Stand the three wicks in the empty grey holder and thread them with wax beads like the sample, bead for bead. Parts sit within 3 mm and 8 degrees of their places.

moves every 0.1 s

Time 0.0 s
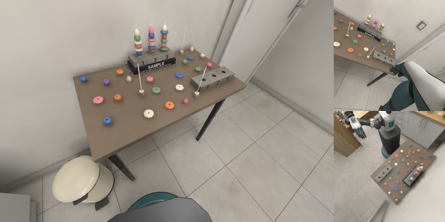C552 R584517290500600500478500597096t515488623i521606624m504606625r487607622l472604602e620522215 E486537

R498497499
Rm500498500
Ri498500500m500481499r500489501l500498501
Ri496500500m500456485r500458494l502476507
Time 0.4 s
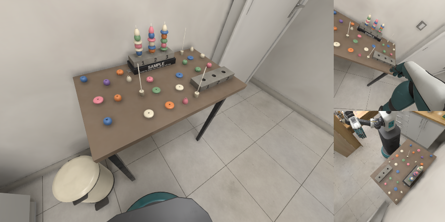C552 R584517290500600500478500597096t515488623i520606624m504594625r487600622l472602603e620521215 E486537

Ri495500500m502445462r502437467l506446496
Rm502458456r503449447l507439468
Ri498500500m502482469r502476456l505461455
Rr501496479l501489465
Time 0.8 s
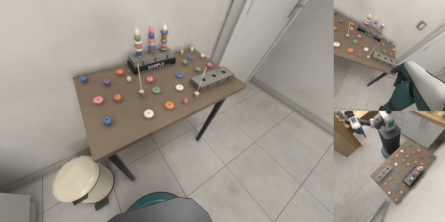C552 R584517290500600500478500597071t515488623i516604624m506544580r490540572l479538570e620521215 E486537

R499498499m500499494l500501483
Rm500500495r500500498
R499498500r500501496l501500497
R498498502
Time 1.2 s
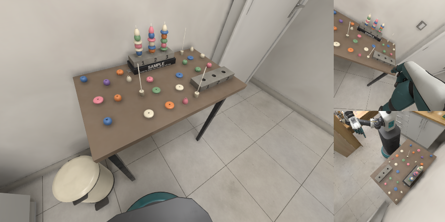C552 R584517290500600500478500597072t515488623i516605624m506544575r490540568l479539560e621522216 E486537

R498499505r500500498
R499501510500499500500r500500499
R499503515501498500500
R498505520501498501500
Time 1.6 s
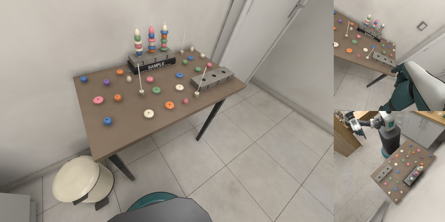C552 R584518294500600500476500597072t515488623i516605624m506544574r490540566l479539560e622524220 E486537

R497507524501498501500
R496509528500498501500
R495512531501498501500
R494515534501498502500
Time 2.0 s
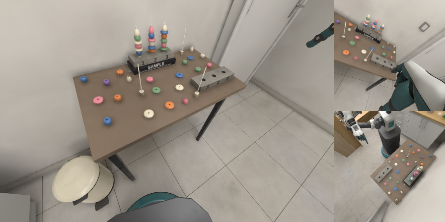C552 R584523305498600501474499596072t515488623i516605624m506544574r490540566l479539560e624529231 E486537

R492518537501498503500
R490520539500498503500
R487523538501498503500e495524535
R485525538501498503500e492533540
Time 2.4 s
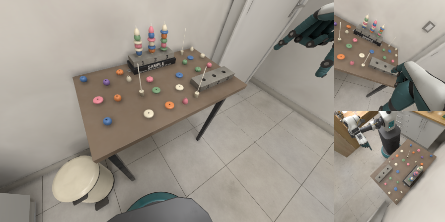C552 R580533322493600501471497596072t515488623i516605624m506544574r490540566l479539560e623540248 E486537

R483529539500499504500e488539542
R482532538499500505500e485539539
R480534535499500505500e483540534
R478536532499500505500e480541530
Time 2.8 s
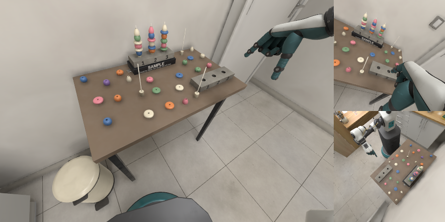C552 R573547337486599500470496595072t515488623i516605624m506544574r490540566l479539560e617556264 E486537

R477536529499501505500e478541527
R476537526499502505500
R475537523498502505500
R475536519498502505500
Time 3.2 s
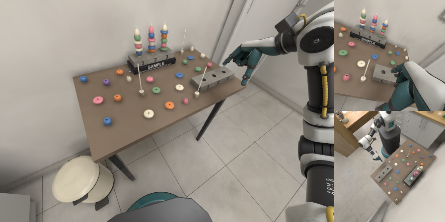C552 R564562347478598497472496596072t515488623i516605624m506544574r490540566l479539560e608572274 E486537

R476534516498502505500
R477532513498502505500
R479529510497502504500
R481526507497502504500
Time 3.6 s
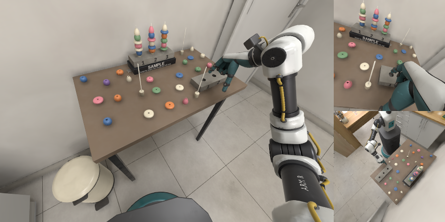C552 R555575352472596494475498597072t515488623i516605624m506544574r490540566l479539560e598585279 E486537

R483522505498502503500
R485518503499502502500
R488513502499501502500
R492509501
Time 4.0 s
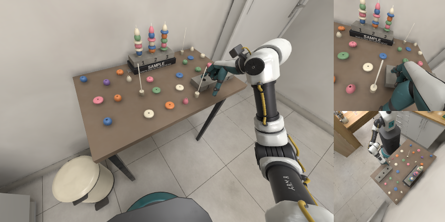C552 R550583354468595493477500597072t515488623i516605624m506544574r490540566l479539560e591593279 E486537

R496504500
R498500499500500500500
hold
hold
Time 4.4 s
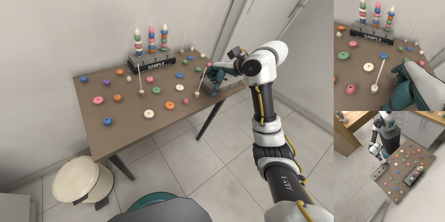C552 R549583354468595493477500597072t515488623i516605624m506544574r490540566l479539560e590594279 E486537

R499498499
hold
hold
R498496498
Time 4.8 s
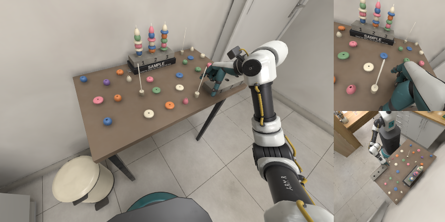C552 R549584354468595493477500597072t515488623i516605624m506544574r490540566l479539560e590594279 E486537

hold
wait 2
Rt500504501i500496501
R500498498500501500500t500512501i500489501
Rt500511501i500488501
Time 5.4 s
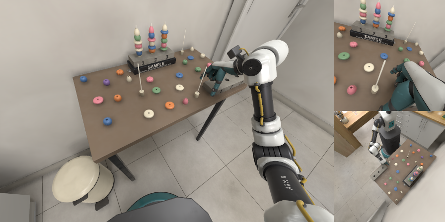C552 R549583354468595493478500597064t515493624i516600625m506544574r490540566l479539560e590594280 E486537

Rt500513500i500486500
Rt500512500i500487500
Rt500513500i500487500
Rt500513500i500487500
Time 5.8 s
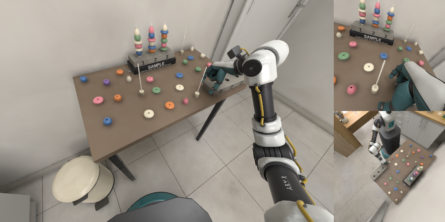C552 R549583354468595493478500598040t515509624i516583625m506544574r490540566l479539560e590594279 E486537

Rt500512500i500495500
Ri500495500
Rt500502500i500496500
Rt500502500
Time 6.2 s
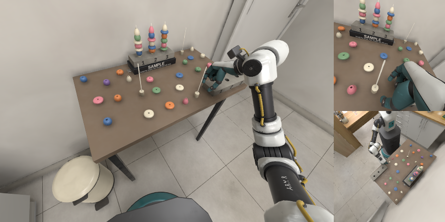C552 R549583354468595493478500598025t515520624i516575625m506544574r490540566l479539560e590594279 E486537

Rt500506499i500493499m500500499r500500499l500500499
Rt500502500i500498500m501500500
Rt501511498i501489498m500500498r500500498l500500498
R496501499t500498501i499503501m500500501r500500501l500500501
